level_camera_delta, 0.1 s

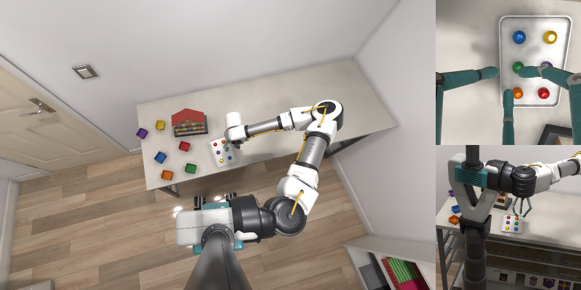R 72 1062 408, 1 100 -1, -98 1 18, 31, tips 0 -23 199, 19 11 199, -19 11 200. Base. Camera 1151, 0 93 36, 100 0 0

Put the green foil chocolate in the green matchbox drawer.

R476532499501504501501t500499500i501501500m500500500
